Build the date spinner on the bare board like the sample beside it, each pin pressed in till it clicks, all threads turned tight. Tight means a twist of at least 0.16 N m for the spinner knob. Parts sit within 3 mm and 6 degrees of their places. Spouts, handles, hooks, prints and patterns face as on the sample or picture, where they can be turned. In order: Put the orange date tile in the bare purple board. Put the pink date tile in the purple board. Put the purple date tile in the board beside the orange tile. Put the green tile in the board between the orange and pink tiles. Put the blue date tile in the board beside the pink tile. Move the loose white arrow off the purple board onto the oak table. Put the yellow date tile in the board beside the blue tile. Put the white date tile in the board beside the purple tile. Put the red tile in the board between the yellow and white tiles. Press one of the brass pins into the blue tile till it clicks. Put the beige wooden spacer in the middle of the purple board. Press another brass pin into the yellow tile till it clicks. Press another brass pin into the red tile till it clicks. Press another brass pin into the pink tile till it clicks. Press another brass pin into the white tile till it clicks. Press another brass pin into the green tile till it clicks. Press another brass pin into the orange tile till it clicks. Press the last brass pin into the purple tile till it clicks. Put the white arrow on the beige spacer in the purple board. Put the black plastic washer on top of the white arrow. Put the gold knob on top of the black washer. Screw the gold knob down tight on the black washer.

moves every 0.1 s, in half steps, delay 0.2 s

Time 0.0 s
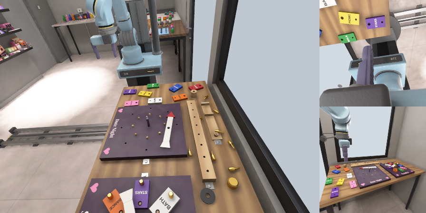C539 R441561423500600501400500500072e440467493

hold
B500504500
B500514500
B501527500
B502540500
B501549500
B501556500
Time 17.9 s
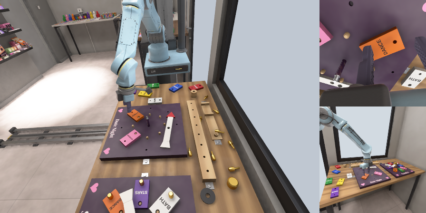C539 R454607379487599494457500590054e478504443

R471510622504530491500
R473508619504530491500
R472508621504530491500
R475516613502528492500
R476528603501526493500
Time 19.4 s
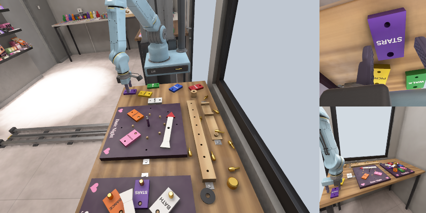C539 R442619437501600501505499600054e458491460

R500522504
R501514502
hold
hold
R501500502500500500486
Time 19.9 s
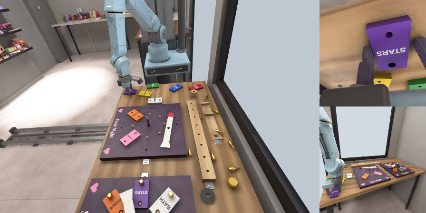C539 R442624437501600501505499600054e456495457

hold
hold
hold
hold
R500500500500500500495
hold
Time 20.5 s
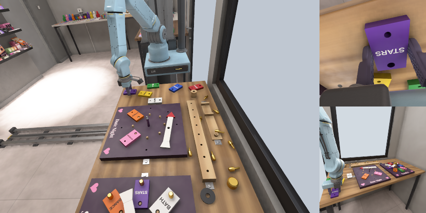C539 R442624437501600501505499600043e456495457

hold
R500484500
R503470494500506500500
R516462475500524500500
R530462448500546500500
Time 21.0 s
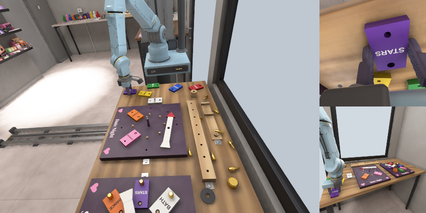C539 R442623437501600501505499600043e457494458

R546470423500568500500
R554484409500582500500e588516461
R560490399500588500500e594526456
R560488399500588500500e598534458
R559488402498588501500e596540462
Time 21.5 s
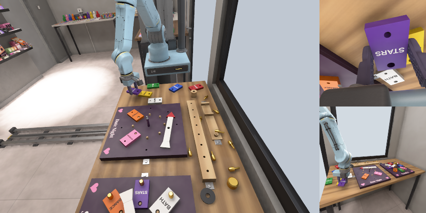C539 R451615421501600501553499585043e475492454

R558490403498588501500e590546465
R552494413500578500500e575548469
R543502430500564500500
R525512456500542500500
R512518477500522500500
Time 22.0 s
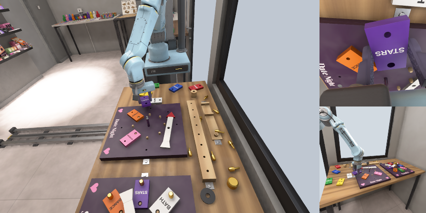C539 R467612394500600501598499519043e500504443

R502512492
R499504498498502501500
hold
hold
R500504500
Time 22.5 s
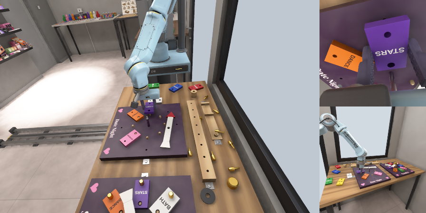C539 R471614388500600501600500498043e505510439

R500508500
R498516501
R499520503500502500500
R500516500
R498512501
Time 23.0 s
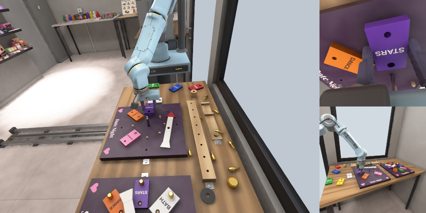C539 R470617388500600500600500497043e505512438

R500508500
hold
hold
R499500498500500500510
R499500498500500500507
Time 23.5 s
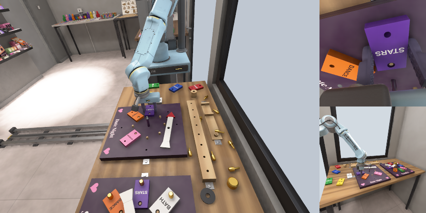C539 R471619388500600501600500497043e505513438

hold
hold
hold
hold
R498482501
R498462505498496501500
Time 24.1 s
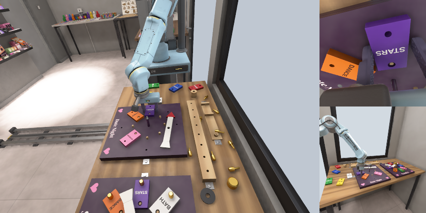C539 R470619388500600501600500497050e505513438

R500450528496480500500
R502450552490460499504
R505470578486438496500
R510494598484424495500
R512504594484426493500
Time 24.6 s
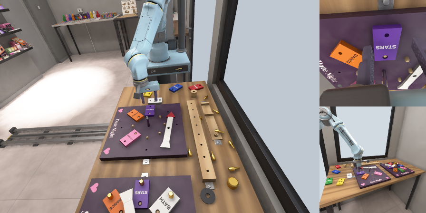C539 R471609399502600494596500527054e499497448

R512504585488434491500
R511504576491440492500e400468543
R512504578492440491500
R510502579493438488500
R510504579495440487500
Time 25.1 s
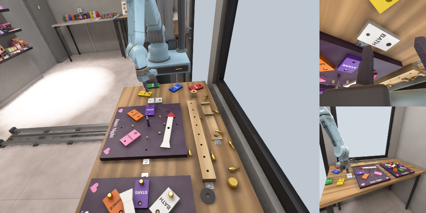C539 R474609420515598487566500575054e479486460

R511508581495440487500
R511520588497434486500
R510530582498438485500
R508536551501462490500
R504534523500484496500
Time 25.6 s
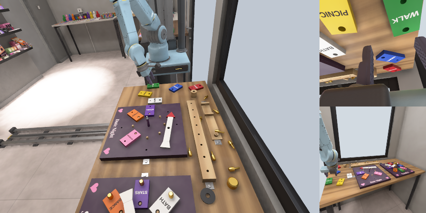C539 R478612443533594496512500599054e455485469

R500520504
R498506501
hold
hold
R500510500503500501500
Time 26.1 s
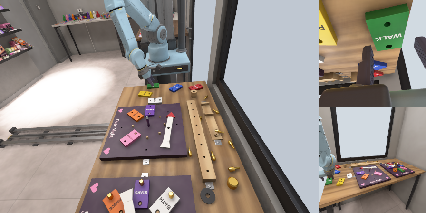C539 R478618448536593500500500600054e446492467

R502520499
R502524499
R499522503
R499514503
hold
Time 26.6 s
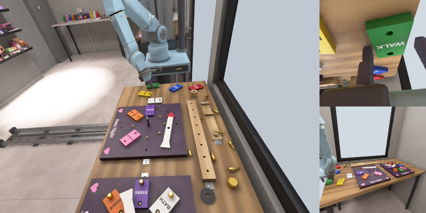C539 R479623448536593501500499600054e444496463

hold
R500500500500500500486
hold
hold
hold
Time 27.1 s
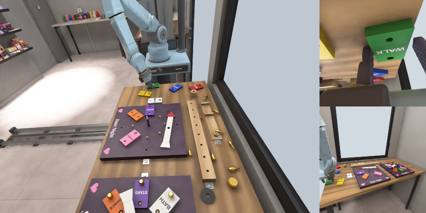C539 R479623448536593501500499600048e443497463

hold
R500500500500500500495
hold
hold
R499482498
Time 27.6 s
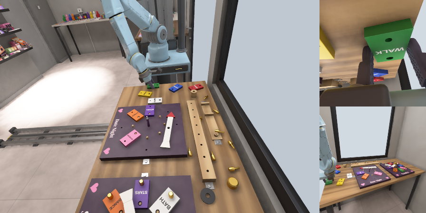C539 R479623448536593501500499600043e443497463

R498464492
R492450470
R483446441
R476462408
R468486387
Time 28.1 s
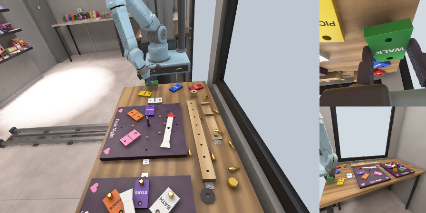C539 R477615444536593501500499600043e449490466

R464500376500502500500e507536455
R465498377
R466498379
R468500378
R465500377499502498500
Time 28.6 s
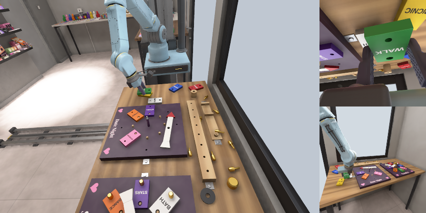C539 R468611412536593501500499600043e456494458

R466498379
R467498390498502501500
R470500395
R472502406
R477504419
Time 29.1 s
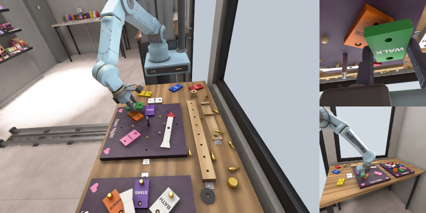C539 R458611377536593501501498600043e457515441

R479504427
R483512441
R489520460
R494518478497502499500
R497508490
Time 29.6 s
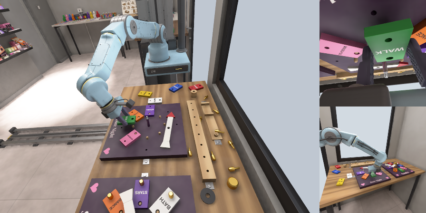C539 R452613360536593501502499600043e457536432

hold
hold
hold
R498504501501500502500
R498510501
R500516500
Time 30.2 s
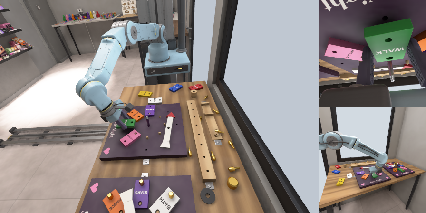C539 R452615358536593500502499600043e457539432

R500518500
R500516500
R500512500
R500506500
hold
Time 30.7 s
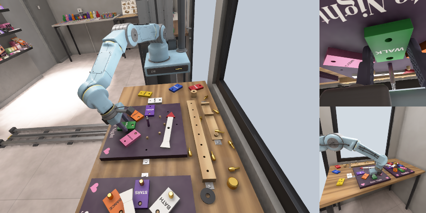C539 R452619358535594500502499600043e457541431

hold
R500502500500502500510
R500502500500502500507
hold
hold
hold
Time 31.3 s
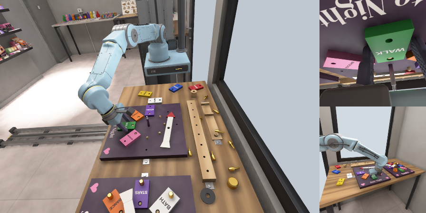C539 R452619358535594500503499600051e457541431

hold
R500484500
R501464502501498502500
R511444512501496502500
R524436526500492500504
R539458545499488503500
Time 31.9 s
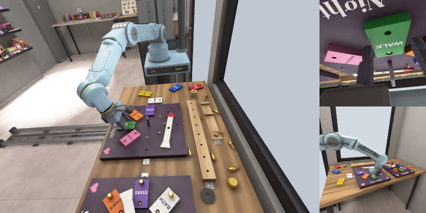C539 R452615359535594500503499600050e457539432

R551486561499484503500
R559504572501480502500e517428530
R566510584500476504500e520428532
R574514594500474504500
R580518600500474504500
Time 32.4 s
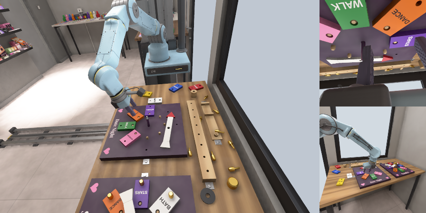C539 R463607372533594504490499600054e462517439

R576518597500476504500
R579518598499474503500
R579518598499474503500
R575518596500474504500
R577516595500474504500
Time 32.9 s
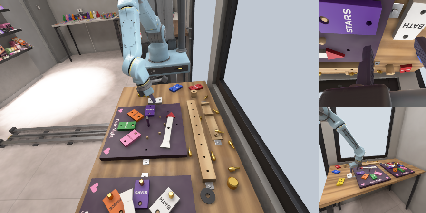C539 R487612401527596510464500593054e473498448

R578516596499474503500
R574516594499476503500
R571516589499476503500
R564514576499478503500
R544510553499486503500
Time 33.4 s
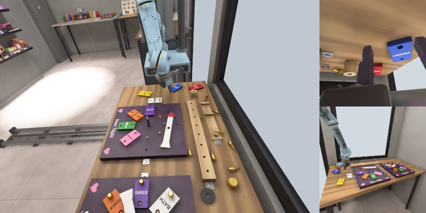C539 R506616424521597515444500583054e483493451

R524506530500492500500
R510502513
hold
hold
hold
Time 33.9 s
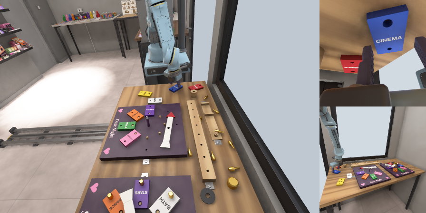C539 R517618437518597516435500576054e491492452

hold
R500512500
R500522500
R500526500
R498520501
R498512501
hold
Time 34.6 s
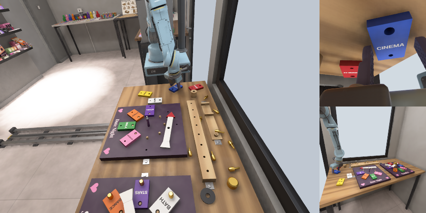C539 R516623437518597517435500576054e491496449

hold
R500500500501500502486
hold
R501500502
hold
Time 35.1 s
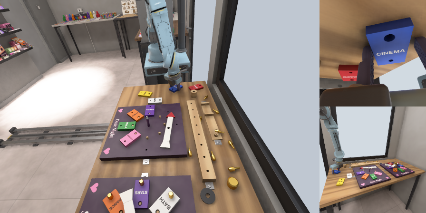C539 R516624437518597517435499576048e492496448

hold
R500500500500500500495
hold
hold
R500484500
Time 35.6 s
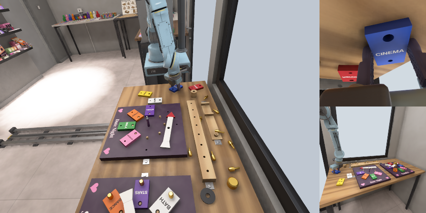C539 R516624438518597517435499576043e492496448

R500464500
R499444498500502500500
R496434493500506500500e486452549
R487430473500518500500
R477436447499534498500
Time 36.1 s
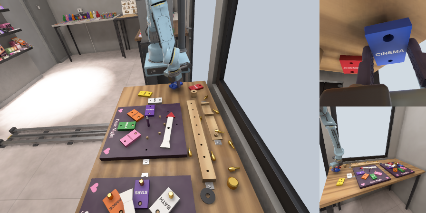C539 R516616437518597517435499576043e492490454

R465458419499554498500
R455482397500568500500
R449494386500576500500
R448496384500576500500
R447496383498578501500
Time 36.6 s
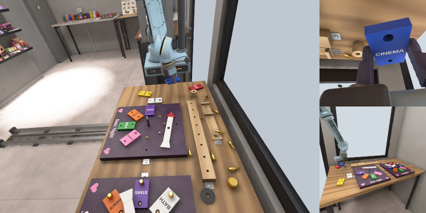C539 R508603420523597508470499595043e487485460

R449496386498574501500
R448494387497576499500
R446496384497576499500
R447496385498576501500
R447496385500576500500
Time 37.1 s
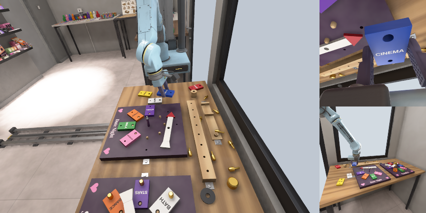C539 R492601385521597489549499587043e490496448

R448496387498576501500
R449498389498574501500e515580450
R454500402498566501500
R456504415498558501500
R466520427498548501500
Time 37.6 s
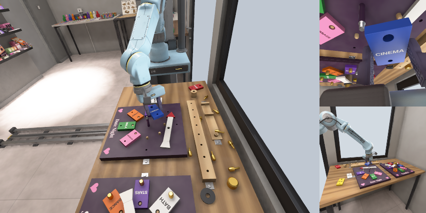C539 R478600357510597479592499539043e494512437

R473552444498536501500
R481570462500526500500
R493560483
R498538497
R498520501
